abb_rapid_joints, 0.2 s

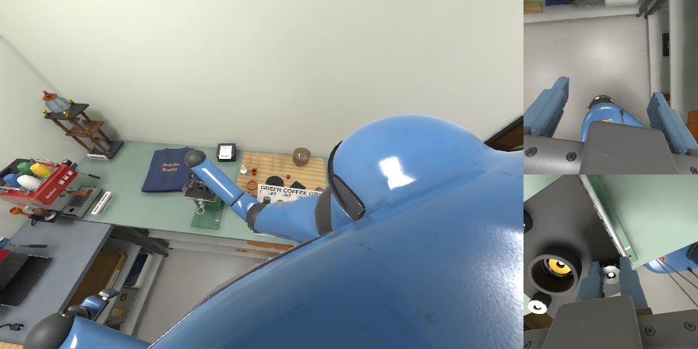R joints -13 24 85 0 -109 74, 564 -108 1021, 0 0 -100, -88 -47 0, 22. L joints 30 -11 129 0 -98 0, 376 387 1032, 29 18 -94, 50 -86 -1, 94. Torso joints 826. Base. Head -38 55. Camera 88 -44 1741, 45 -35 -82, -62 -79 0
T_ROB_R: MoveAbsJ [-12.6,24.3,85.1,-0.2,-109.1,74.3], vmax, fine, tool0;
T_ROB_R: g_MoveTo 22.1;
T_ROB_L: MoveAbsJ [29.7,-11.0,128.7,-0.5,-97.7,0.2], vmax, fine, tool0;
T_ROB_L: g_MoveTo 94.0;
Set_torso [826.0];
Set_base [0.0,0.0,0.0];
Set_head [-38.0,55.0];

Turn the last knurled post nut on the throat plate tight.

T_ROB_R: MoveAbsJ [-12.6,24.2,85.2,-0.2,-109.1,75.2], vmax, fine, tool0;
T_ROB_R: g_MoveTo 33.1;
T_ROB_L: MoveAbsJ [29.7,-11.0,128.8,-0.5,-97.8,0.2], vmax, fine, tool0;
Set_base [0.1,0.1,0.0];
